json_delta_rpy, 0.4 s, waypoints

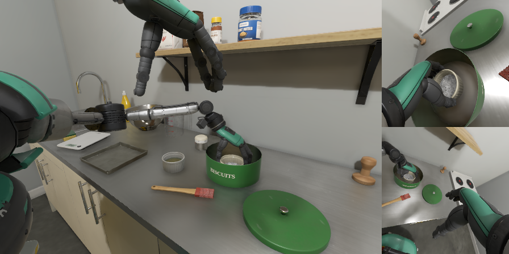R 357 70 1268, 0 0 -100, 100 0 0, 96, tips 15 -12 123, 21 106 124, 4 106 125, -13 107 122, -28 104 102. L 601 304 952, -1 1 -100, -77 63 1, 81, tips 15 0 124, 21 -95 125, 4 -96 125, -13 -92 122, -27 -92 108. Camera 286 -229 1301, 28 91 -32, 95 -31 -4

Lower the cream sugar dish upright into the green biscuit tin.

{"right": {"position": {"x": 0.5, "y": 0.1, "z": -0.5}}, "left": {"position": {"x": -0.8, "y": -0.1, "z": 4.2}, "rotation": {"roll": 0.1, "pitch": 0.2, "yaw": 0.0}, "grip": 0.89, "thumb": {"thumb_x": -0.1, "thumb_y": 2.6, "thumb_z": -0.4}, "index": {"index_x": 0.1, "index_y": -2.9, "index_z": -0.3}, "middle": {"middle_x": 0.0, "middle_y": -2.6, "middle_z": -0.1}, "ring": {"ring_x": -0.1, "ring_y": -2.6, "ring_z": -0.1}, "little": {"little_x": 0.0, "little_y": -2.0, "little_z": -1.0}}}
